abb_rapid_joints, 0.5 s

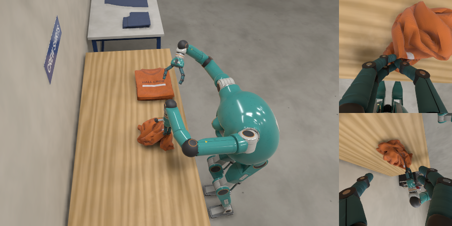R joints 19 81 47 113 -60 93 67, 396 -347 1099, 36 60 -71, -86 51 0, 100, tips 0 -59 146, 12 58 147, -12 58 147. L joints 116 38 -72 96 -87 91 -5, 480 -21 955, 9 -2 -100, 3 -100 3, 0, tips 0 6 146, 12 -6 147, -12 -3 147. Torso joints 411. Base. Camera 664 1175 2375, -12 -69 -72, -99 14 3
T_ROB_R: MoveAbsJ [19.5,81.1,46.7,113.1,-60.4,92.6,67.0], vmax, fine, tool0;
T_ROB_R: g_MoveTo 99.7;
T_ROB_R: Set_thumb [0.0,-58.9,145.7];
T_ROB_R: Set_index [11.5,57.9,146.5];
T_ROB_R: Set_middle [-11.5,57.9,146.5];
T_ROB_L: MoveAbsJ [116.5,38.2,-71.7,95.6,-86.9,91.5,-5.3], vmax, fine, tool0;
T_ROB_L: g_MoveTo 0.0;
T_ROB_L: Set_thumb [0.0,6.1,145.8];
T_ROB_L: Set_index [11.5,-6.0,147.3];
T_ROB_L: Set_middle [-11.5,-3.4,146.6];
Set_torso [411.3];
Set_base [0.0,0.0,0.0];

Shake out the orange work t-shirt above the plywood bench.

T_ROB_R: MoveAbsJ [19.5,81.2,46.8,113.1,-60.3,92.7,67.0], vmax, fine, tool0;
T_ROB_R: g_MoveTo 99.9;
T_ROB_R: Set_thumb [0.0,-59.1,145.7];
T_ROB_R: Set_index [11.5,57.9,146.0];
T_ROB_R: Set_middle [-11.5,57.9,146.0];
T_ROB_L: MoveAbsJ [125.4,42.9,-67.6,98.5,-83.9,94.9,-1.6], vmax, fine, tool0;
T_ROB_L: g_MoveTo 0.3;
T_ROB_L: Set_thumb [0.0,-23.7,126.5];
T_ROB_L: Set_index [11.5,18.0,133.0];
T_ROB_L: Set_middle [-11.5,18.9,133.5];
Set_base [0.0,0.1,0.0];
